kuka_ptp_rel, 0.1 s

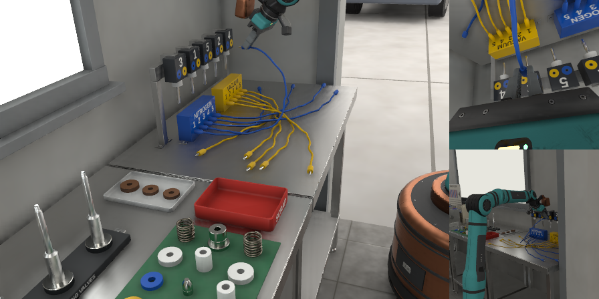R joints -28 6 90 -21 50 34, 788 311 1033, 62 2 -79, -3 100 0, 13. Camera 91 1572 1349, 49 -76 -44, -85 -52 -6

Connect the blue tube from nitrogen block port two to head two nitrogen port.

PTP_REL {A1 0.55, A2 1.13, A3 -0.92, A4 1.28, A5 -1.02, A6 -2.16}
GRIP(0.1)
